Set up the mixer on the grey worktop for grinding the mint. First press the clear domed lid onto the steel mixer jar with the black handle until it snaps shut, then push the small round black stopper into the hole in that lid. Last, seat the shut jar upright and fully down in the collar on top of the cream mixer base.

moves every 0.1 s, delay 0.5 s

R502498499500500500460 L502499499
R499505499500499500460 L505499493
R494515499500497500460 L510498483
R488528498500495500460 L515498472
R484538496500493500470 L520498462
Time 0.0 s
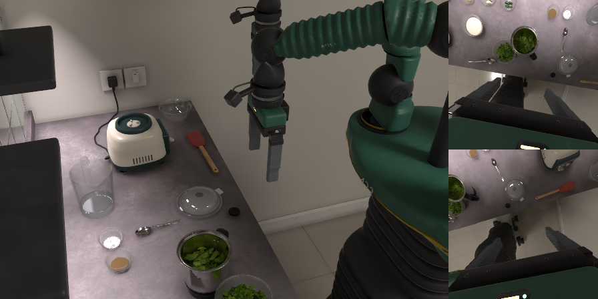C535 R526645533500600500475500597110e601558516 L521655455500600500474500597110e593568430

R481544496500492501500 L523499457
R479546497500491501500 L523499455
R479547498500491501500 L524498456
R479548498500491502500 L524498457
R479548497500491502500 L524498457
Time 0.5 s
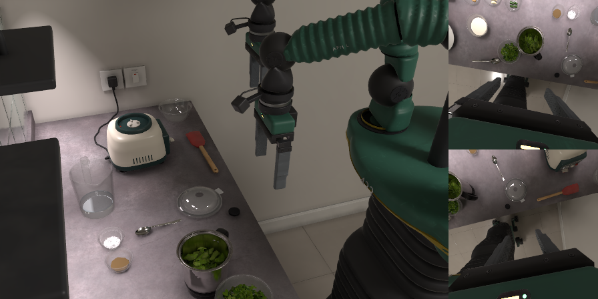C535 R522654533501600500469501595054e595558515 L525655447500600500475500597110e597566427

R479548497501491501500 L524498456
R479548497500491501500 L524499456
R480548498500491502500 L524499456
R483549498500492502500 L523499457
R487550498500494502500 L522498459
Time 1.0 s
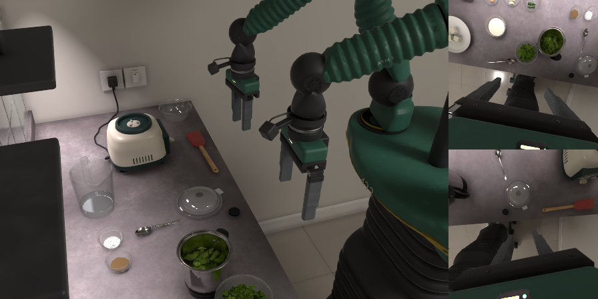C535 R511680532501600499454501589046e574564514 L537655424500600500475500597110e610561420

R491549499 L519498466
R495546499500499501500 L514499475
R497537499 L508499486
R499526500
R501514500 L502498499
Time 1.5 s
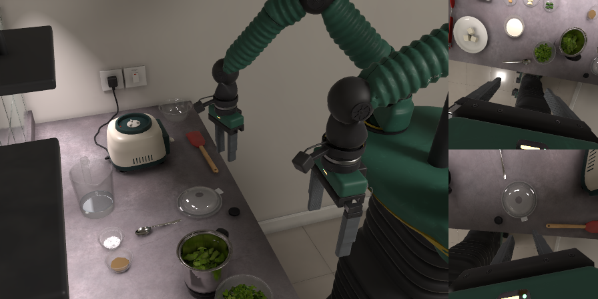C535 R501706531501600500441501581046e552578515 L548655402500600500475500597110e620558416

hold
hold
R501498499
hold
hold
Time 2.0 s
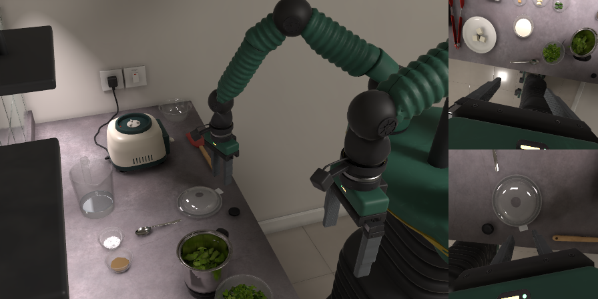C535 R498727531501600500440501580046e540593518 L553655393500600500474500597110e622558415

hold
R502497500 L502498499
hold
hold
R501498499
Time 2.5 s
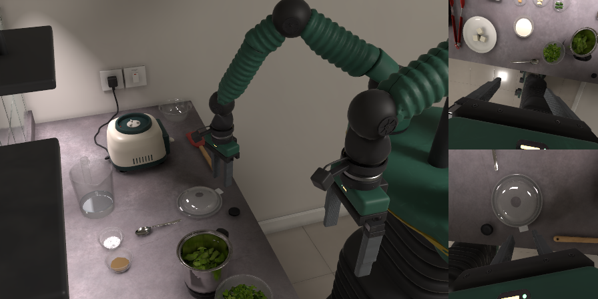C535 R498727531500600500440500580046e540594518 L553655393500600500474500597110e622558415

hold
R501500500
R500507500
R500515500
R500519500
R500518500
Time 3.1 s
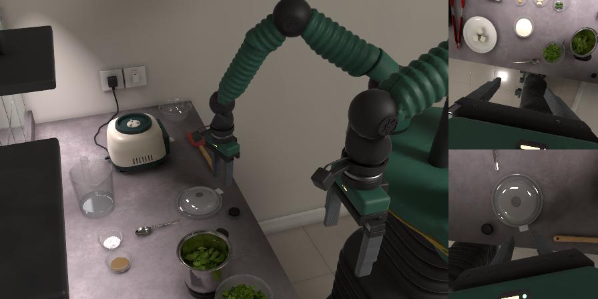C535 R498727531500600500440500580046e540593518 L553655393500600500474500597110e623558415

R500514500
R501509500
R501504500
hold
hold
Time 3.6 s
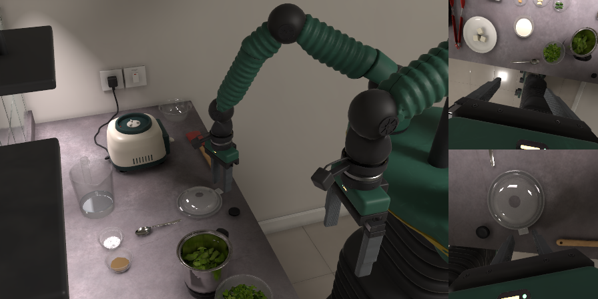C535 R498734531501600500440501580046e537598519 L553655393500600500474500597110e623558415

R501498499500499501460
R501498499500499501460
R502498500500500500460
R502498500500501500468
hold
R501498500500500500500
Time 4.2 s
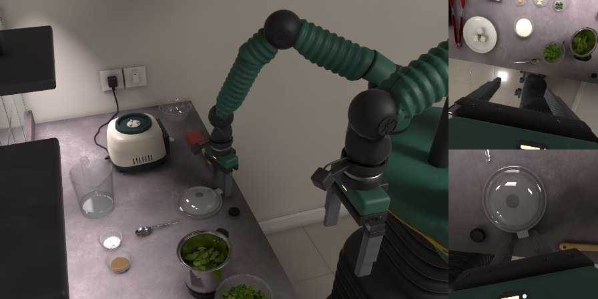C535 R498738531500600500440500580046e535602519 L553655393500600500474500597110e623558415

hold
hold
hold
hold
hold
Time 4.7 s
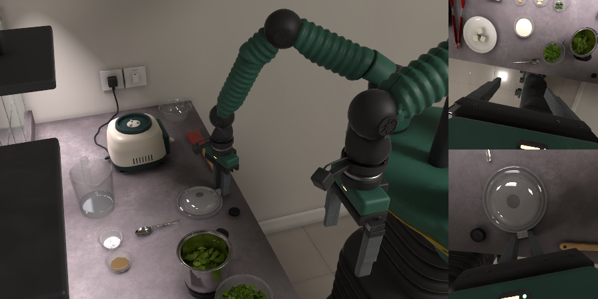C535 R498738531500600500440500580025e536601520 L553655393500600500474500597110e623558415

R501487498500501500500
R501473496500502500500
R502458494500503500500
R503449491500504499500
R504445485501505499500e523467479
R504447478501506499500e525470476
R505453469500506499500e524475475
R506460461500506499500e523480476
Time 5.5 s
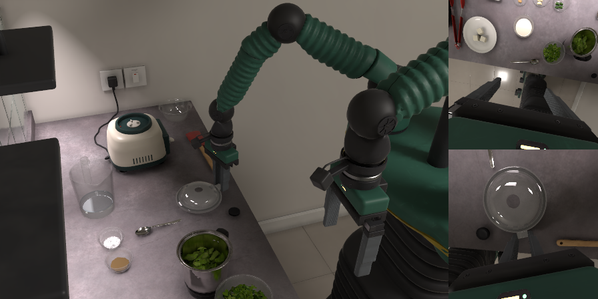C535 R498731530500600500441500581025e538597519 L553655393500600500474500597110e623558415

R507470453500506499500
R508479448500506499500
R508488445500505499500
R508493443500505499500
R508497443500505499500
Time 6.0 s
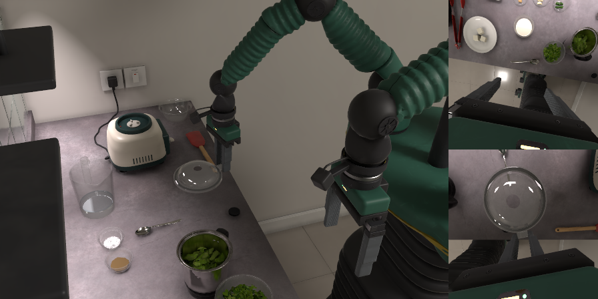C535 R499705519500600500450500586025e550581509 L553655393500600500474500597110e622558415

R508497444500504500500
R508497444499504500500
R508497444499505500500
R508497445500505500500
R508498446500504500500
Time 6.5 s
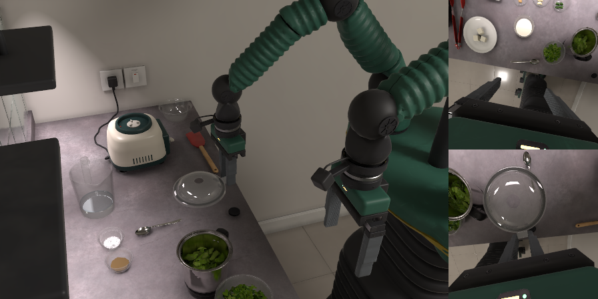C535 R503697491502600501459500591025e559576495 L553655392500600500474500597110e622558415

R507504453499503500500
R506509463499503500500
R504512476
R502513487e493510495
R501508496
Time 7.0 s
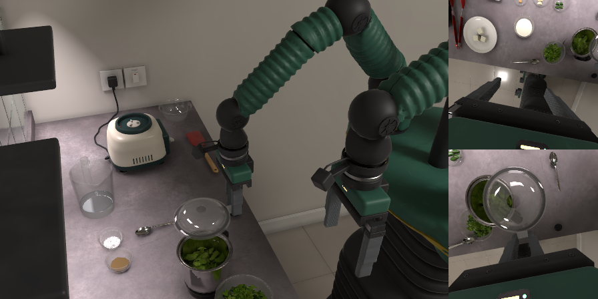C535 R506696461503600502467499594025e562579482 L553655392500600500474500597110e623558415

hold
hold
hold
hold
R501499501
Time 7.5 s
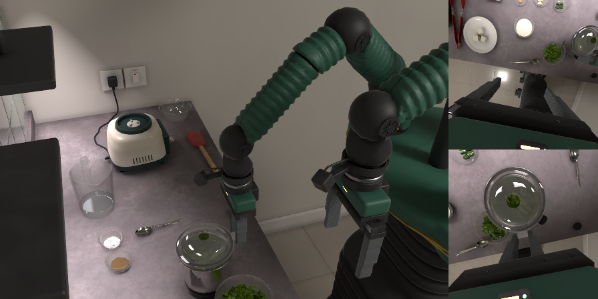C535 R508702446503600502470499595025e561585473 L553655392500600500474500597110e623558415

hold
hold
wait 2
R501498502
hold
hold
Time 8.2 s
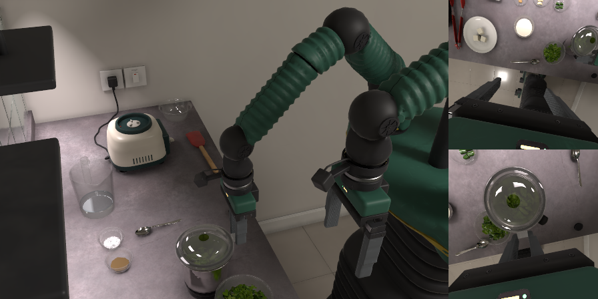C535 R508703446503600501470500595025e561586474 L553655392500600500474500597110e623558415

hold
R500500501
R500502501
R500503501
R501503501
R502502501
R502501501
R502502501499500502500
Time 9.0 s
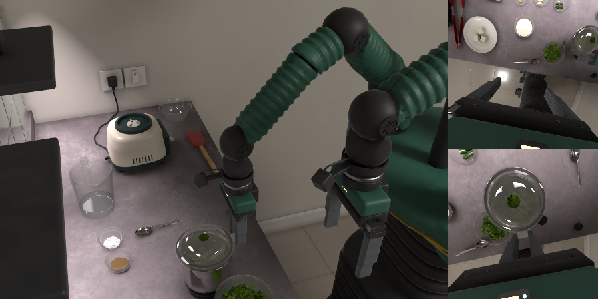C535 R508703447503600501470500595025e561586474 L553655392500600500474500597110e623558415

R501503501498500504500
R501502501
hold
hold
hold
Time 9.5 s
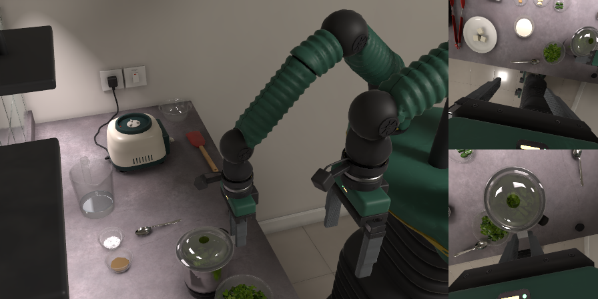C535 R508705446503600501470500595025e560587473 L553655392500600500474500597110e623558415

R501499502500500500515
hold
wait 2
R501498501
hold
R501492500
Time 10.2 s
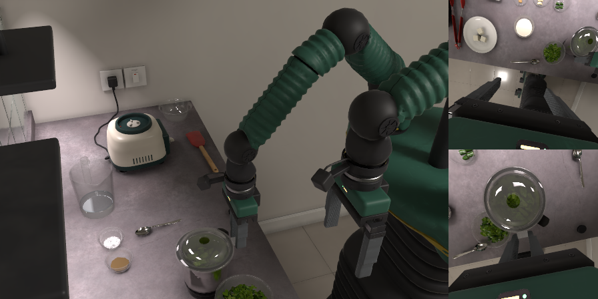C535 R508706447500600500470500595025e561586474 L553655392500600500474500597110e623558415

R500482500
R492474498
R479472495
R467478491
R460490489
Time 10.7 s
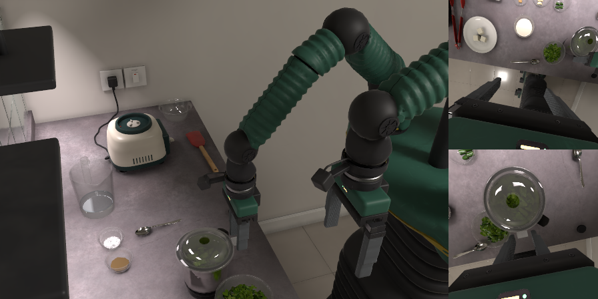C535 R508706447500600500470500595040e561586474 L553655392500600500474500597110e623558415

R463501490
R475507493500500500500
R487509496
R496509499
R501508501
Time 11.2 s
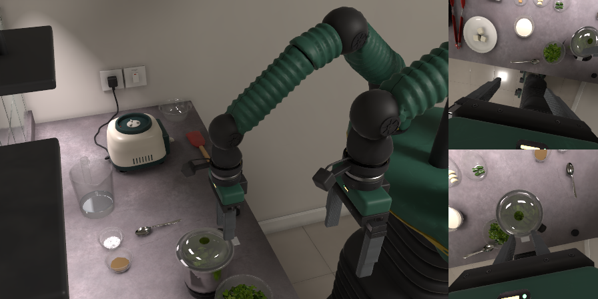C535 R498695443500600500470500595040e560586475 L553655392500600500474500597110e623558415

R502508501
R502510501
R501513501
R501515501
hold
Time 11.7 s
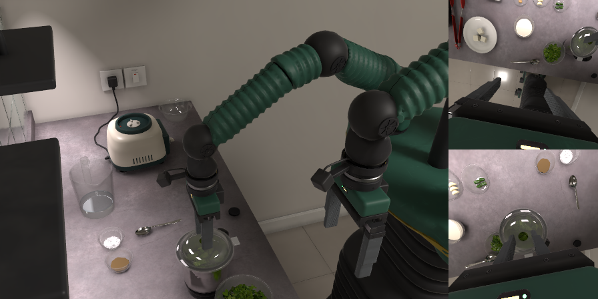C535 R488699440500600500470500595040e552597472 L553655392500600500474500597110e623558415

hold
hold
R502502502
R503492505501500499514
R506485520
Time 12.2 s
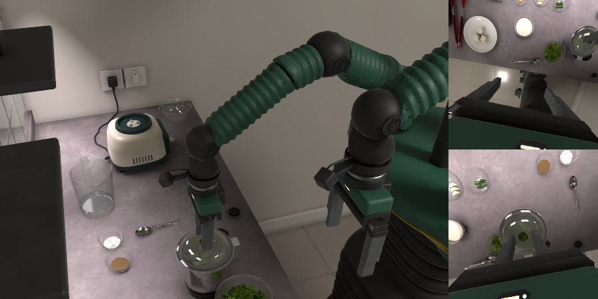C535 R488699440499600499470500595040e551598472 L554655392500600500474500597110e622558415

R512483537
R517489550
R518497554
R517505555
R515511554
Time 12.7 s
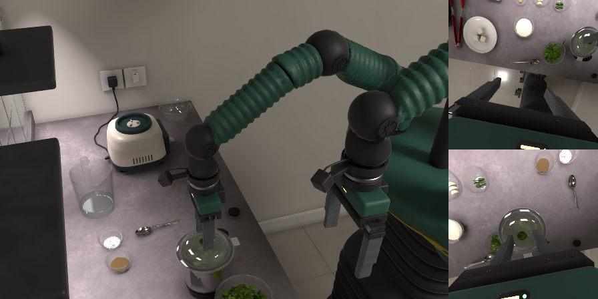C535 R488698441500600500470500595054e552597473 L553655392501600500474500597110e622558415

R515516552
R515519550
R515523548
R515526547e489504515
R514529545
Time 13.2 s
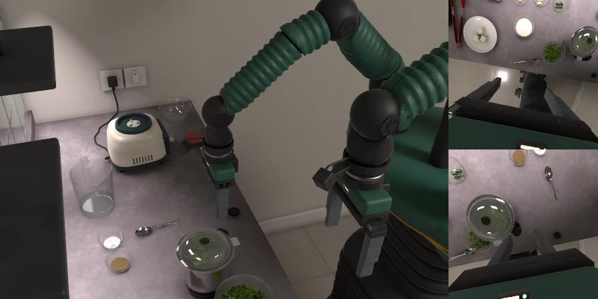C535 R496697467499600500470500595054e557582484 L553655392500600500474500597110e623558415

R513532542
R511536534
R508537524
R504531513
R502521505
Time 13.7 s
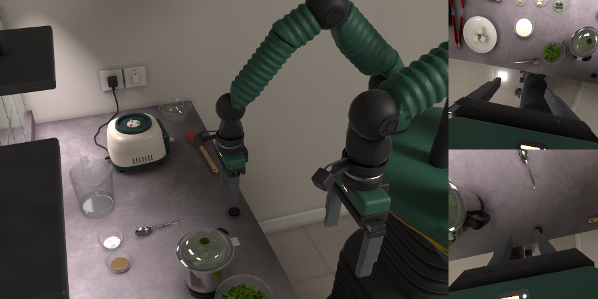C535 R504709493500600500470500595054e554580494 L553655392500600500474500597110e623558415

R502509500
R501501499
hold
hold
hold
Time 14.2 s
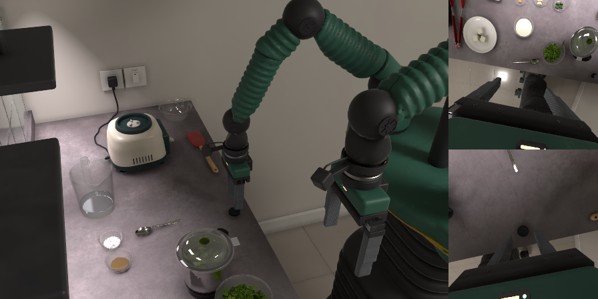C535 R508728506500600500470500595054e544589503 L553655393500600500474500597110e623558415

R501499500
hold
R501499499
hold
R501499500
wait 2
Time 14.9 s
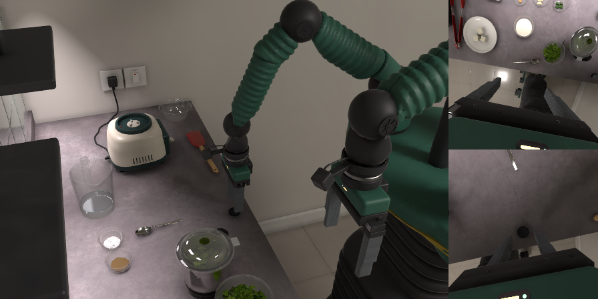C535 R508729506500600500470500595054e543591503 L553655392500600500474500597110e623558415

R501508500
R501517500
R501518500
R500513500
hold
R501501500
hold
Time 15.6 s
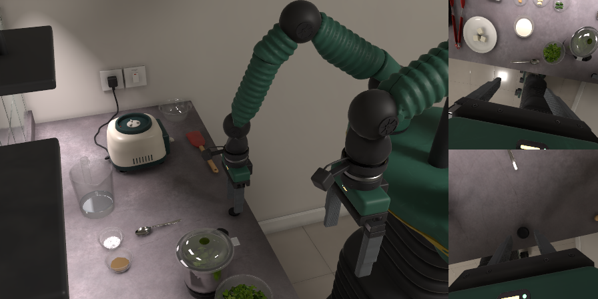C535 R508731506500600500470500595054e542592503 L553655392500600500474500597110e623558415

R502498500499500500460
R501498500499500500460
R501499500500500500460
R501499500500500500466
hold
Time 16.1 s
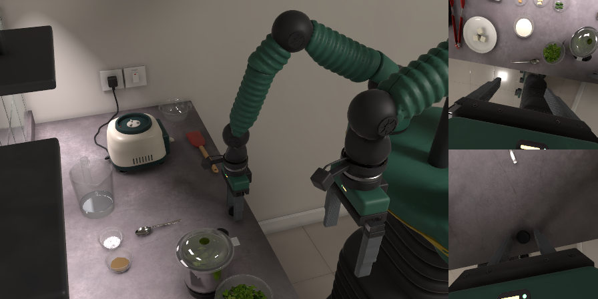C535 R507737506500600500470500595054e539597503 L553655392500600500474500597110e623558415

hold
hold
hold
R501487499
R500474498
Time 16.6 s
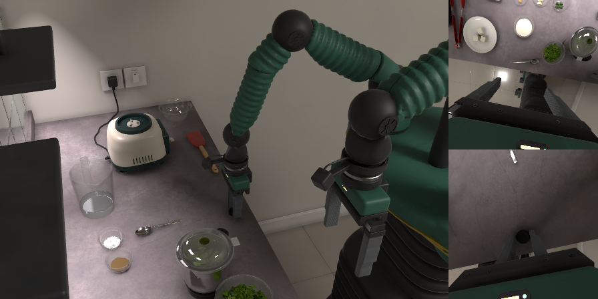C535 R508737506500600500470500595033e539597504 L553655392500600500474500597110e623558415

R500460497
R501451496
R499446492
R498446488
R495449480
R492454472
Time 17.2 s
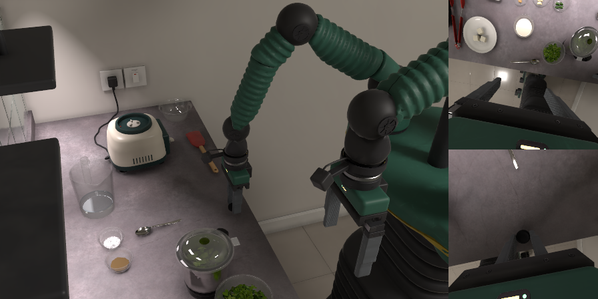C535 R507730505500600499470500595034e541593503 L553655393500600500474500597110e623558415

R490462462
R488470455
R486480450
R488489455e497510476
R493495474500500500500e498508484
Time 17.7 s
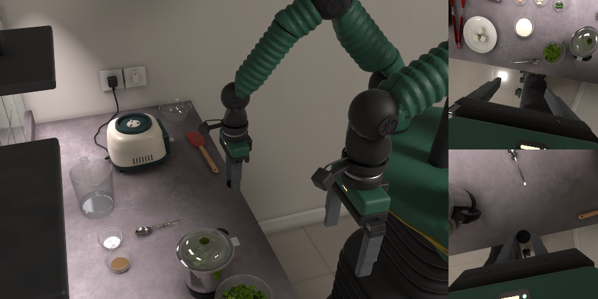C535 R505703498499600499470500595035e556577500 L553655393500600500474500597110e622558415

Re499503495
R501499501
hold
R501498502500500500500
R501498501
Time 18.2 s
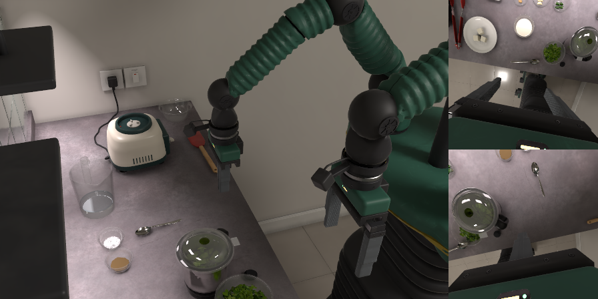C535 R499692476500600500470500595000e560576490 L553655392500600500474500597110e622558415

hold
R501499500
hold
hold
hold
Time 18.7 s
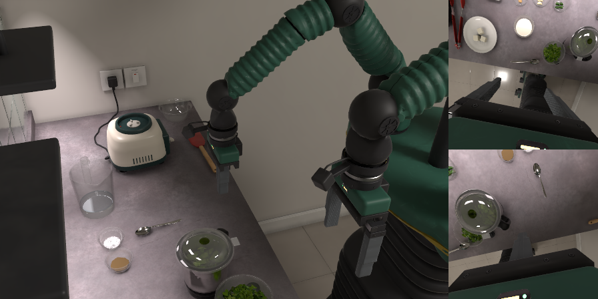C535 R499692476500600500470500595000e560577489 L553655392500600500474500597110e623558415

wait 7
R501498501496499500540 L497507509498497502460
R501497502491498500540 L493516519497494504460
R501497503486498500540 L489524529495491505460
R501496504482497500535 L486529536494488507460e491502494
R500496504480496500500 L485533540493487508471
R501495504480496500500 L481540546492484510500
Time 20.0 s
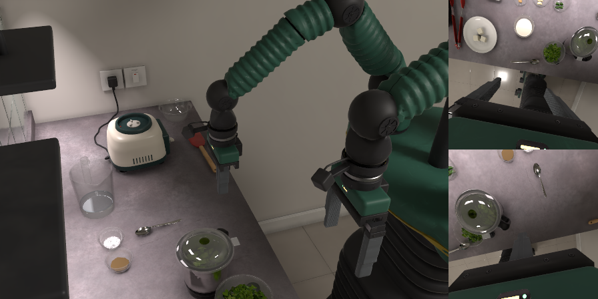C535 R499692475500600500470500595000e560577489 L553655392500600500474500597110e623558415

R501494503480496500500 L476546558492482514500
R501494502479496500500 L472546564493482516500
R500494503479496500500 L475541560494484514500
R501494504479496500500 L482537549494487511500
R501493504479496500500 L484534542493488510500
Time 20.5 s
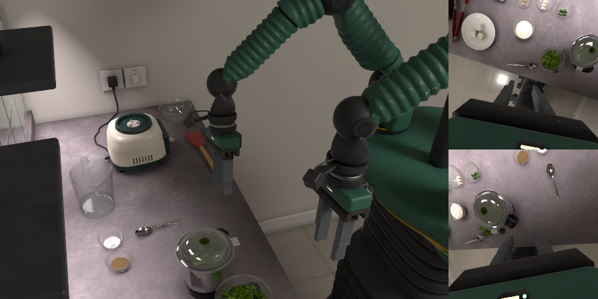C535 R499691477501596472465527590048e558575502 L548667403495599489460508591045e620558416

R502492504480496500500 L485534540493488509500
R502492504480497500500 L485535537493487509500e453539539
R502492503480497500500 L484538533492486510500e457544542
R502492503480496500500 L482543522492486510500e462550542
R503492503480496500500 L480546510492486510500e465555533
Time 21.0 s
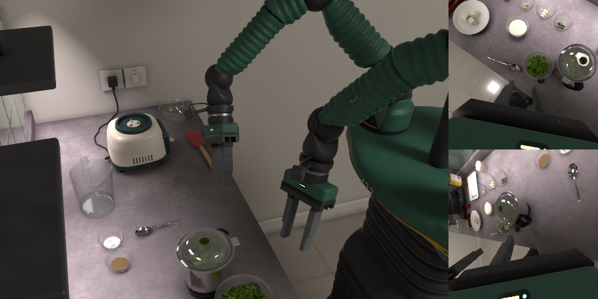C535 R499688478504580440459556572048e553578519 L537690430482594473434509575045e594567412

R503492504480496500500 L481545497492487510500e470556521
R503492503480496500500 L483541489493489509500e476553512
R503492503481496500500 L488532487495493507500e484541506
R503492503483497500500 L493520490497496505500e490528502
R503494503487498500500 L497508494498498503500
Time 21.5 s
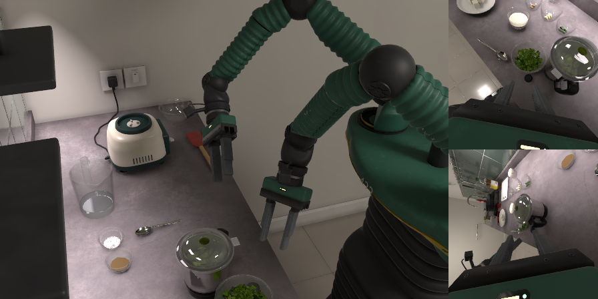C535 R499685481509554416454577545048e547589534 L528711446477586455416506554045e570588432

R503495502491498500500
R502497501495499500500 L501499499
R502498500 L501499499
hold
hold
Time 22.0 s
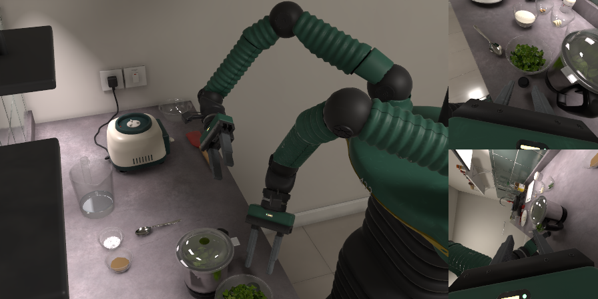C535 R499682483514524404452587514048e542604545 L521728442476579444408501539045e559612437

hold
hold
R502498498
hold
hold
hold
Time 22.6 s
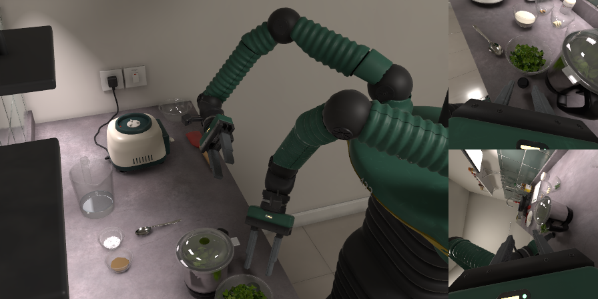C535 R500681484516517403452587508048e541609548 L520729442476579443408500539045e559613437

L499505493
L496512487
L494515485
L495514486
L496510489
L498507492
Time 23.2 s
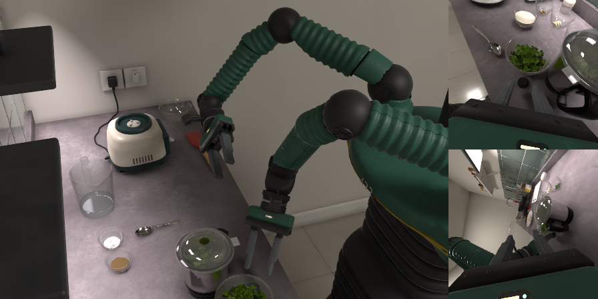C535 R500681483516517403452587508048e541609547 L520729442476579443408500540045e559613437

hold
hold
hold
L502499499500500500460
L501499499500500500460
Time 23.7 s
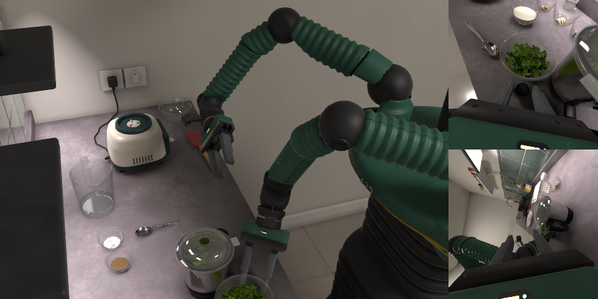C535 R500681483516518403452587508048e541609547 L517736435476579443408500539045e557618436

L501499499500500500464
hold
hold
hold
L504490506
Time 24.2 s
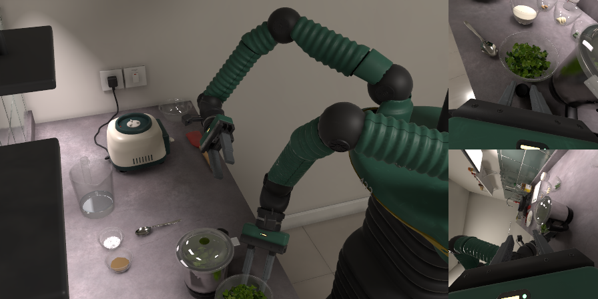C535 R500681484516517403452587508048e541609548 L517737435476579443408500539034e557618435

L507481512501500500500
R502498499 L508475515502500500500
L508475514503500500500e504483495
L507477512509499501500e505477485
L505480510515499502500
L505481509518499502500
L506480510519499502500
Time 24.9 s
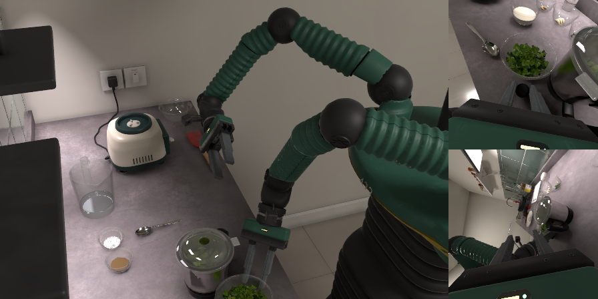C535 R500681483516517403452587508048e541609547 L518733437476579444408500540033e558615436

L506480510520499502500
L505479510520499502500
L504479510520499502500
L502480510520499502500e515481469
L500480510520499502500e514485469
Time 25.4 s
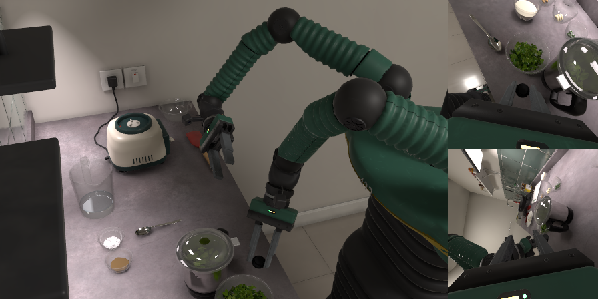C535 R500681483516517403452588508048e541609547 L521722444474587459408490538033e562601428

L499480511520500502500e514488471
L497481511520500502500
L495482512520499502500
L493483512520499502500
L492483511520500503500
